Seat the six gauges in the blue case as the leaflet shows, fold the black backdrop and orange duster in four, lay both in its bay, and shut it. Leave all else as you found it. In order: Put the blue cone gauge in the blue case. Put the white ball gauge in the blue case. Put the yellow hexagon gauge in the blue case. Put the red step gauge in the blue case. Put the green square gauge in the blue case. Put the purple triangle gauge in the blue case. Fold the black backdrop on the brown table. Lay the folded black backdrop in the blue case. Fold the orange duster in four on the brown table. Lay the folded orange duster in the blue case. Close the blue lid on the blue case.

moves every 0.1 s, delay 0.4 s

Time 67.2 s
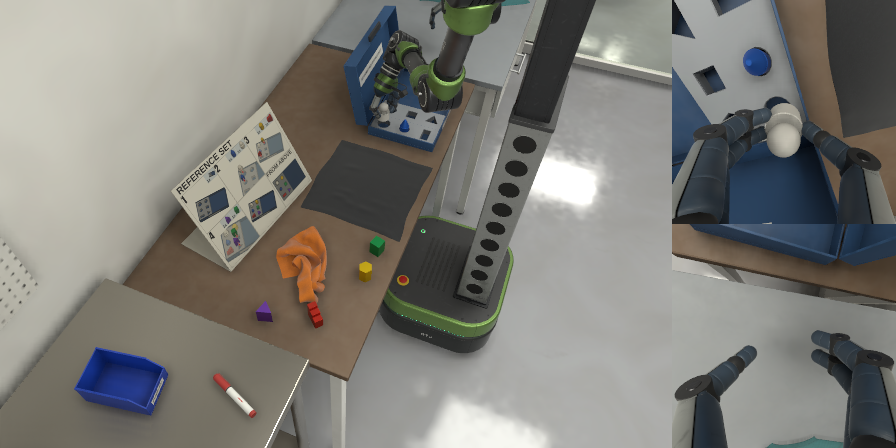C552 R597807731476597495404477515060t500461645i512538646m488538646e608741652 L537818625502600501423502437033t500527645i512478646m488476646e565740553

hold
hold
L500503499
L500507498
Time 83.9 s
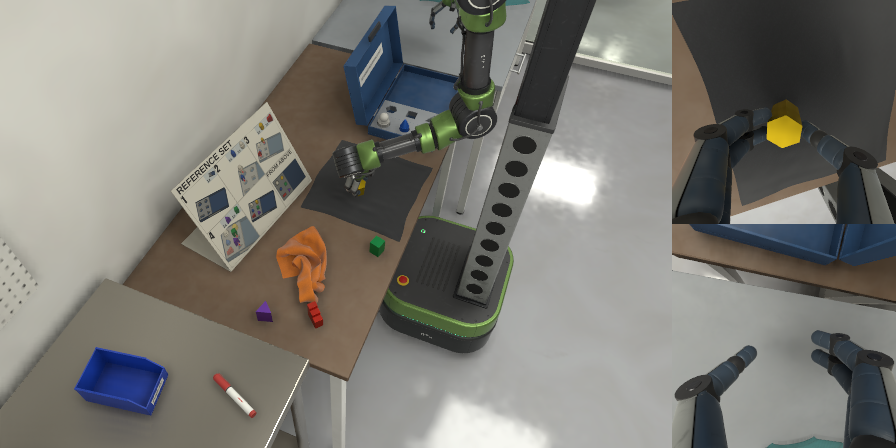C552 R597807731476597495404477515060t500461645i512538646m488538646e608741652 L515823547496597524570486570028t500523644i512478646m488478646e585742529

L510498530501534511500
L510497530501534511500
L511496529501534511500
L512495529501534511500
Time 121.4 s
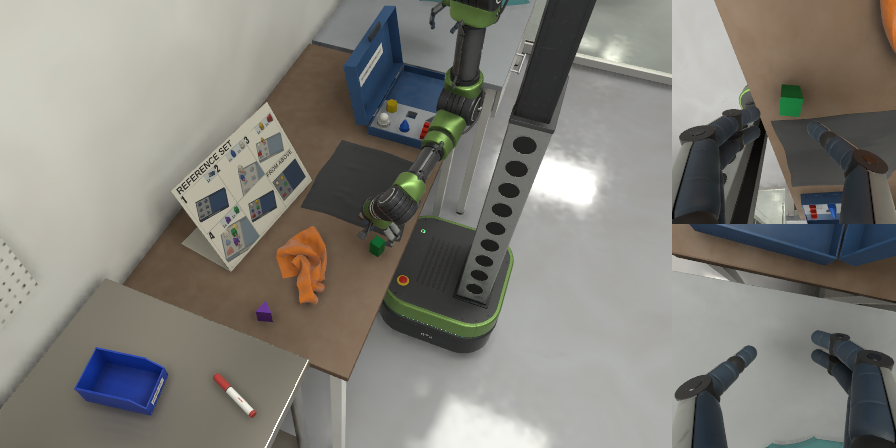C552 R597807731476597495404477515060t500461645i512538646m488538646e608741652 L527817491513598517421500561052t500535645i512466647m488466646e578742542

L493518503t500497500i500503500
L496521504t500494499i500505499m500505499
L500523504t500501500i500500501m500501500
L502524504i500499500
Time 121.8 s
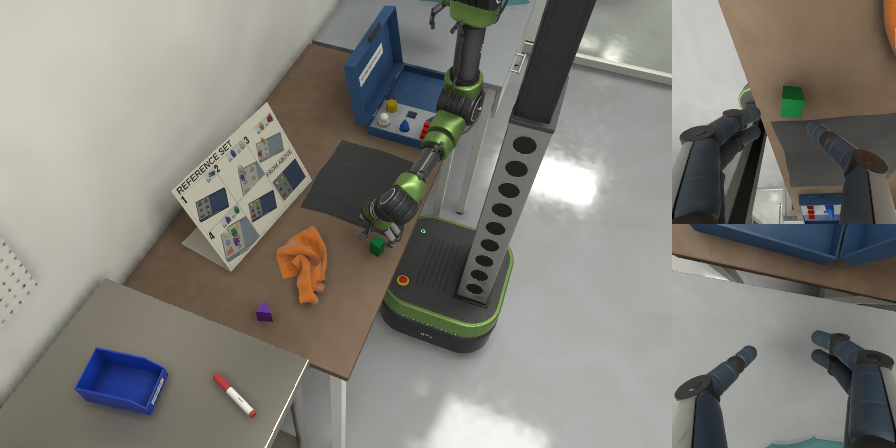C552 R597807731476597495404477515060t500461645i512538646m488538646e608741652 L527818491513598517421500561050t500534645i512467647m488467646e578742542

L503522503t500503501
L503519503
L503513502m500499500
hold
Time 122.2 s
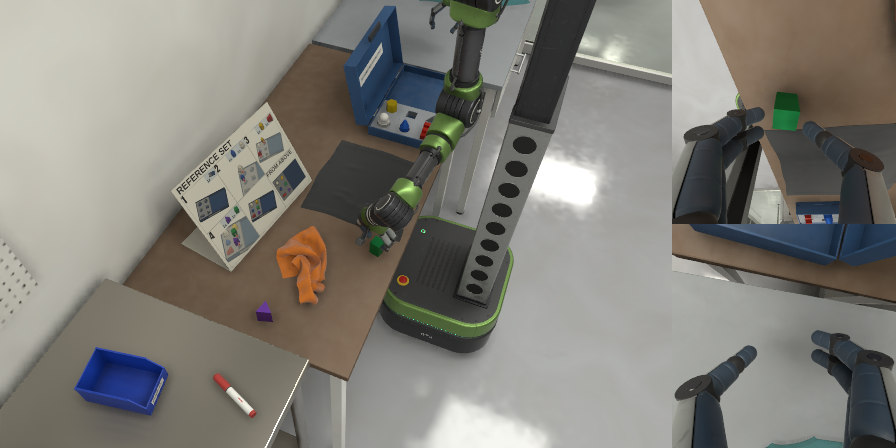C552 R597807731476597495404477515060t500461645i512538646m488538646e608741652 L526826492513598517420500560044t500531645i512470647m488470646e577742540

hold
Lt500496500i500504500m500504500
Lt500495500i500505500
Lt500495500m500505500
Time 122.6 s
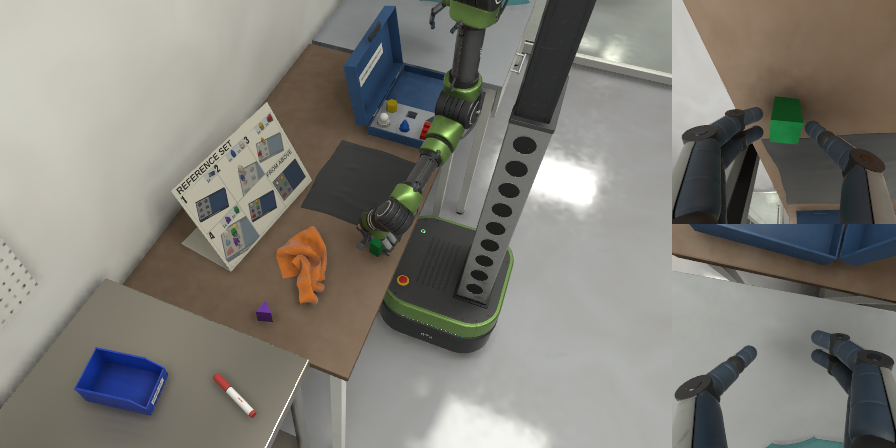C552 R597807731476597495404477515060t500461645i512538646m488538646e608741652 L526832493513598517420500560046t500533646i512469646m488469646e577742539

Lt500495500i500505500m500505500
Lt500495500i500505500m500504500
Lt500495500i500505500m500504500
Lt500500499i500505500m500504500
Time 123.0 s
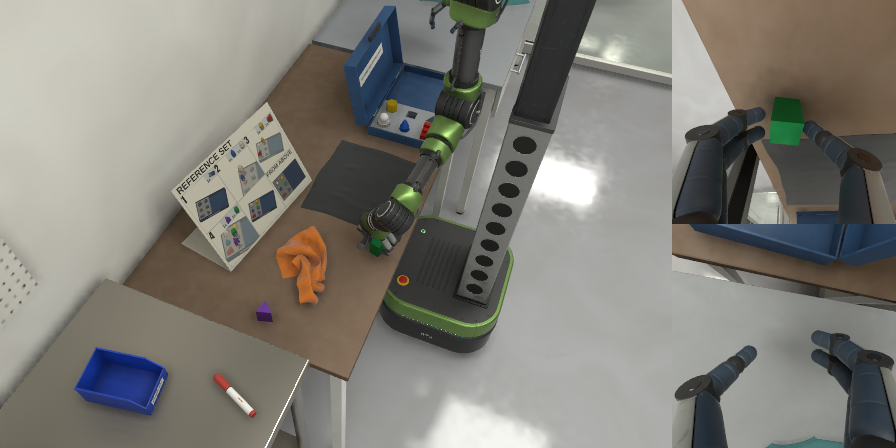C552 R597807731476597495404477515060t500461645i512538646m488538646e608741652 L526832493513598517420500560038t500528646i512473646m488473646e577742539

Lt500501500i500505500m500504500
Lt500494498i500503499m500503499
Lt500484496i500507498m500507498
L500500499t500477491i500512495m500512495
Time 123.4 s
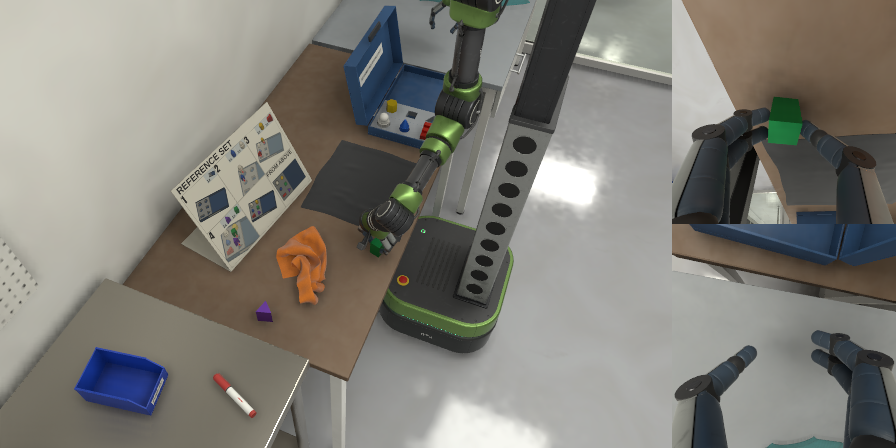C552 R597807731476597495404477515060t500461645i512538646m488538646e608741652 L526832493513598517420500560030t500525646i512478647m488478647e577742539

Lt500478491i500515494m500515494
Li500517494m500517494
Lt500481493i500518494
hold
hold
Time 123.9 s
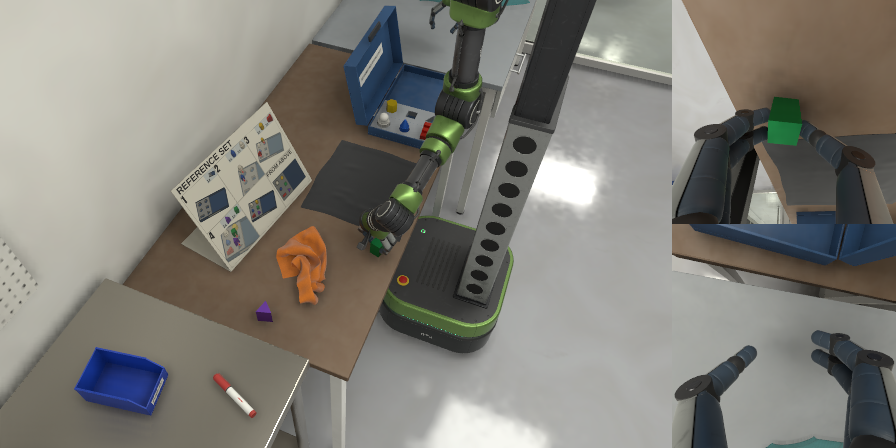C552 R597807731476597495404477515060t500461645i512538646m488538646e608741652 L526832493513598517420500560026t500521644i512478647m488477646e577742539

L500492498
L499484497
L498472495
L497466496500501500500
L496473500501504501500
L495487508502509502500
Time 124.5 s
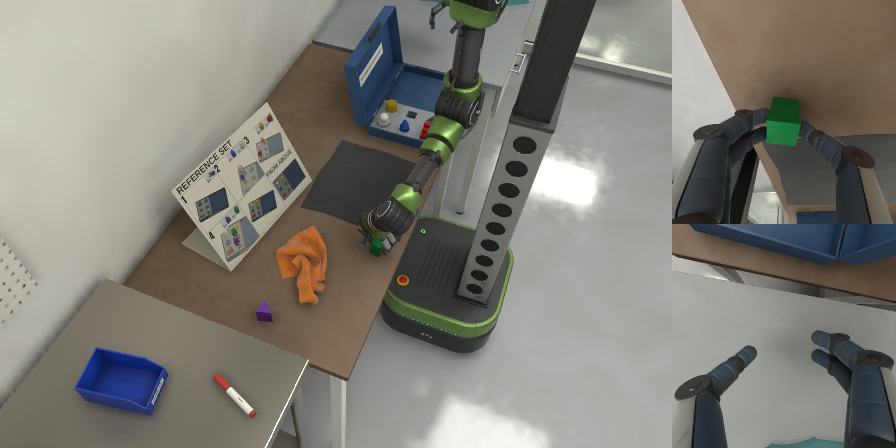C552 R597807731476597495404477515060t500461645i512538646m488538646e608741652 L526830493513598517420500560026t500521644i512478646m488478646e577742539

L494498518503516503500
L492503526504522504500
L490504533504528505500
L489504537505531506500
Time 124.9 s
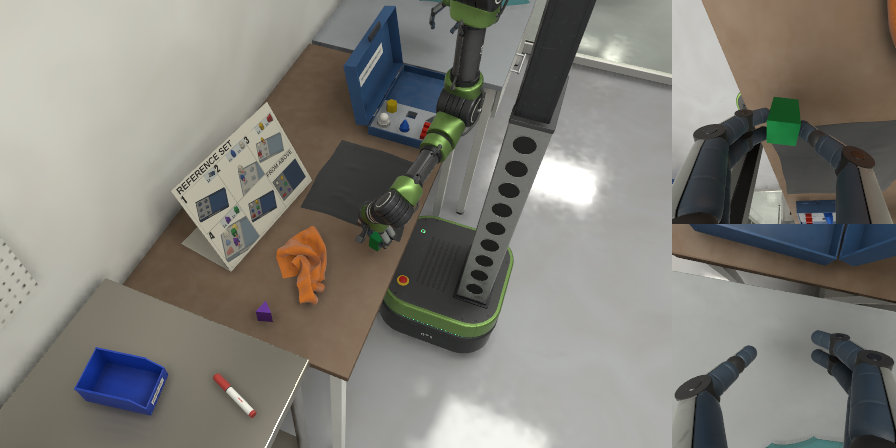C552 R597807731476597495404477515060t500461645i512538646m488538646e608741652 L525821492512598516421500561026t500521644i512478646m488478646e578742541

L489503539505533507500
L491503540506533507500
L492503540506533508500
L493503539506534508500
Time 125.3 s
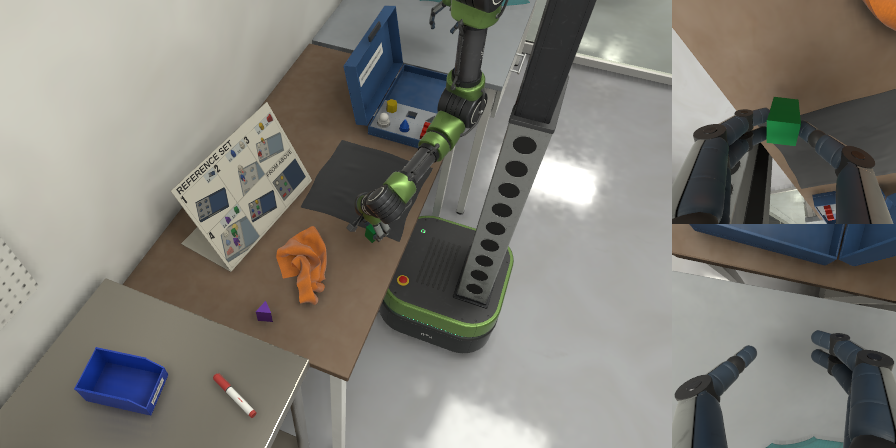C552 R597807731476597495404477515060t500461645i512538646m488538646e608741652 L522822502512598517442493581026t500521644i512478646m488478646e580742539

L495503539505534509500
L497503539505533509500
L499502539504533509500
L500501538504533510500
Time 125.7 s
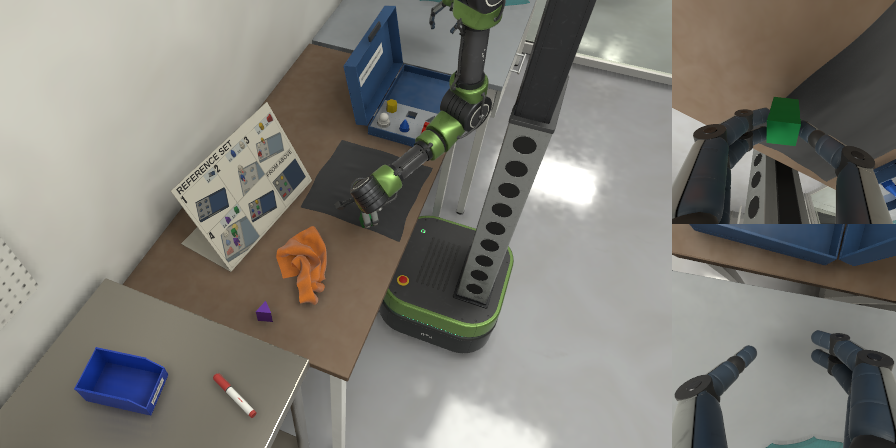C552 R597807731476597495404477515060t500461645i512538646m488538646e608741652 L518823516511598518479485597026t500521644i512478646m488478646e581742536

L502501537504533510500
L504500537504533510500
L505500536504533510500
L507500534503533511500
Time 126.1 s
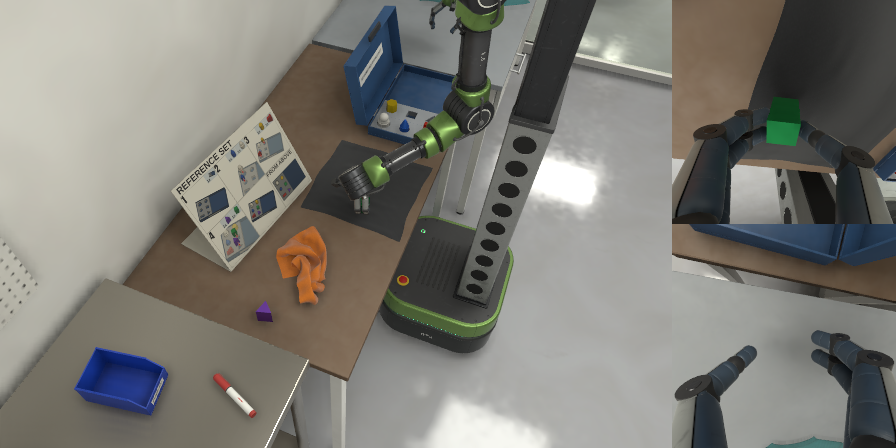C552 R597807731477597495404477515060t500461645i512538646m488538646e608741652 L516824530508598518520481596026t500521644i512478646m488478646e583742533

L508500533503533511500
L509499532503533511500
L510499531502533510500
L511499529502533510500
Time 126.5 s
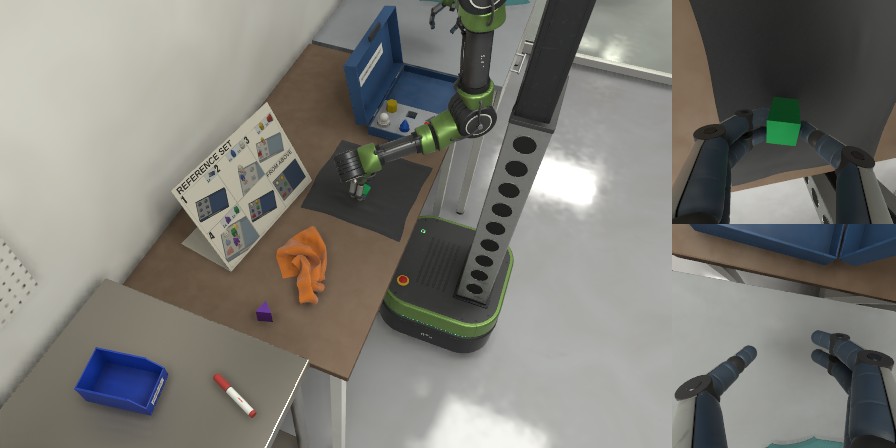C552 R597807731476597495404477515060t500461645i512538646m488538646e608741652 L517824543504598519558482579026t500521644i512478646m488478646e585742530

L511499528502533510500
L512498527502533510500
L512498525502533509500
L513497524502533509500
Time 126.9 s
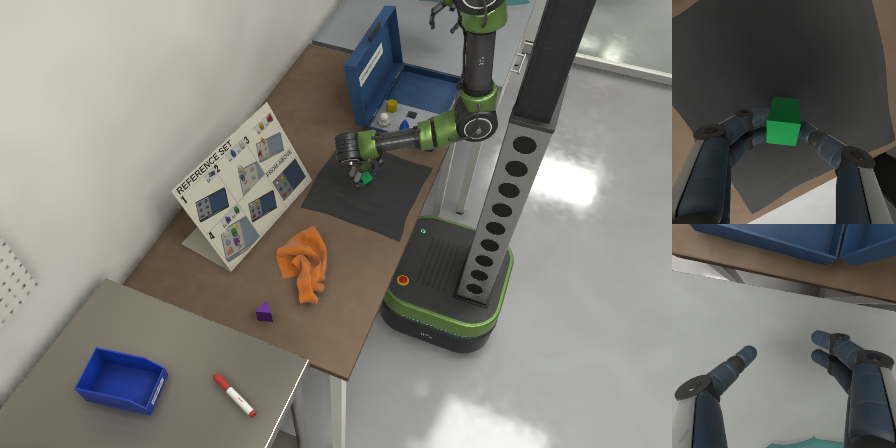C552 R597807731476597495404477515060t500461645i512538646m488538646e608741652 L520824555499598521586490549026t500521644i512478646m488478646e586742526

L513497523502533509500
L514496522502533509500
L514495521501533509500t500482494i500519493m500518494
L513495519501531508500
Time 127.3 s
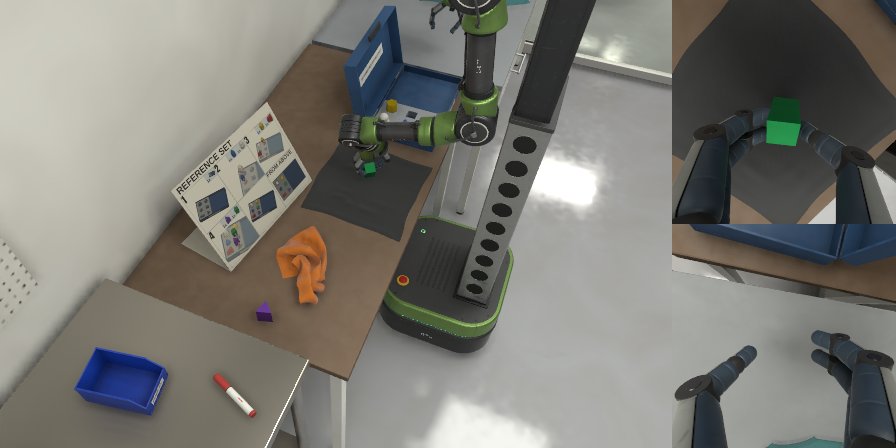C552 R597807731476597495404477515060t500461645i512538646m488538646e608741652 L524824564496597523599501512026t500521644i512478646m488478646e585742522

L510496513501522506500
hold
hold
hold
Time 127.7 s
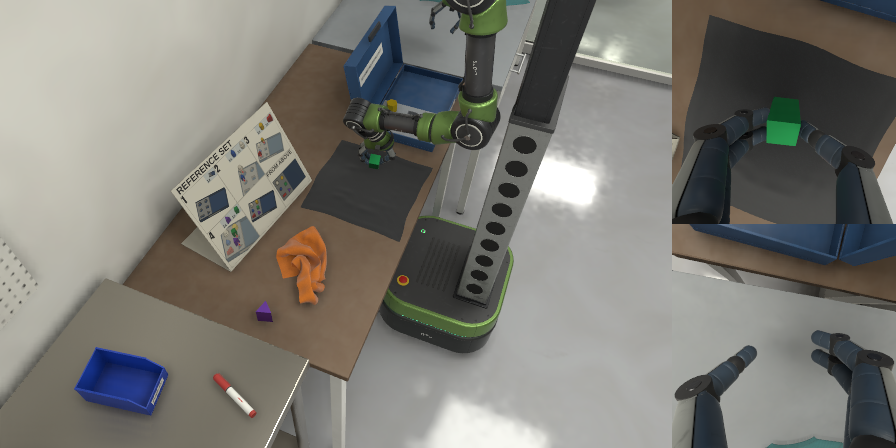C552 R597807731476597495404477515060t500461645i512538646m488538646e608741652 L528823573495596526595512472026t500521645i512478646m488478646e584742519

hold
L505497506501511502500
L510494512501523505500
L514492518501532508500
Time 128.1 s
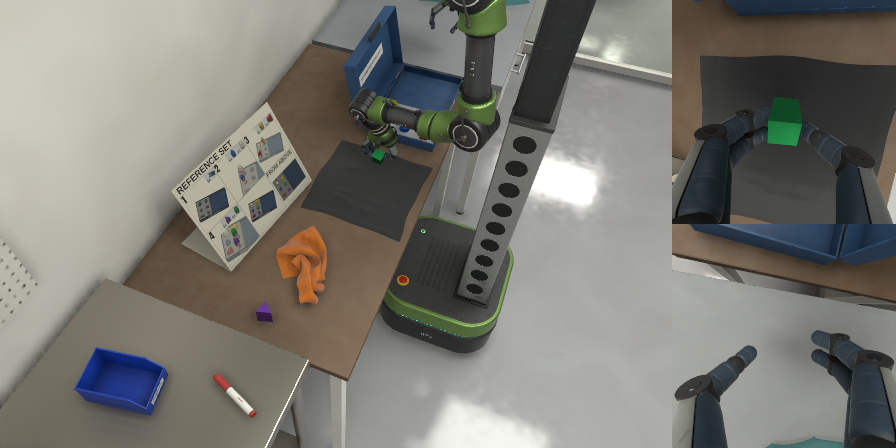C552 R597807731476597495404477515060t500461645i512538646m488538646e608741652 L530822575495596527590516459026t500522645i512479646m488478646e584742518

L515491518501534508500
L515490519501533508500
L515488519502533508500
L516488519502533508500
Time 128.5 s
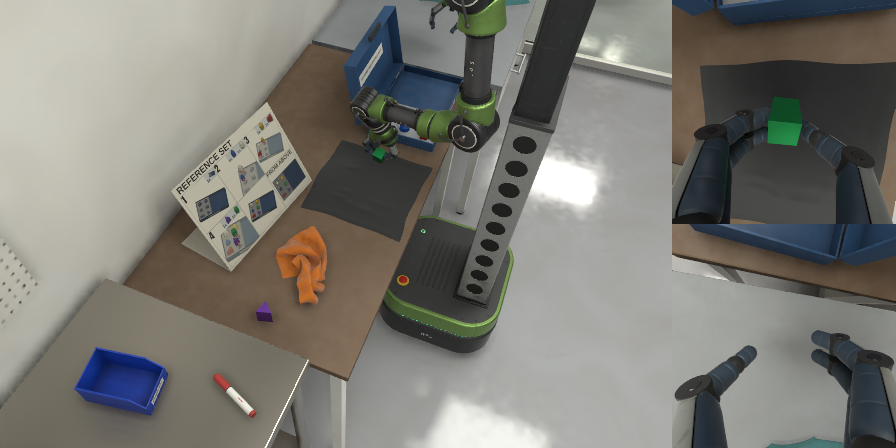C552 R597807731476597495404477515060t500461645i512538646m488538646e608741652 L531822577496596528584518449026t500522645i512479646m488478646e583742518

L516487519502534509500
L516487520501534509500
L516486520501534509500
L516486521501533508500
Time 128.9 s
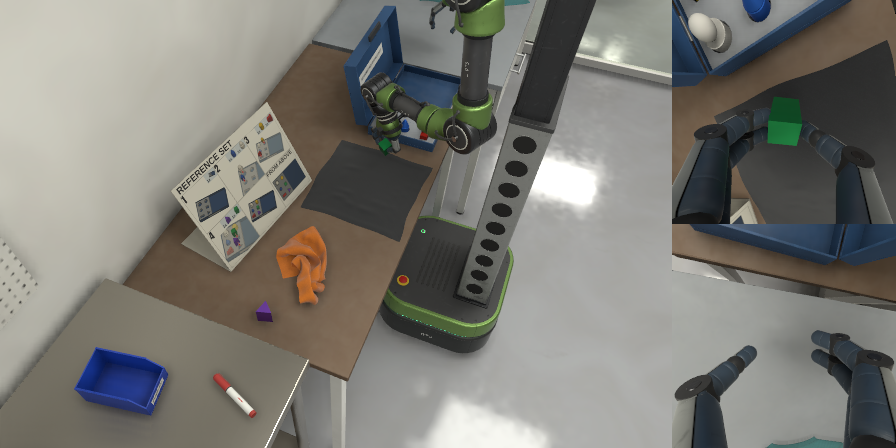C552 R597807731476597495404477515060t500461645i512538646m488538646e608741652 L537818585499595531551527418026t500522645i512479646m488479646e579742515

L517486522501533508500
L516486523501533508500
L516487523501533509500
L516488523501534509500
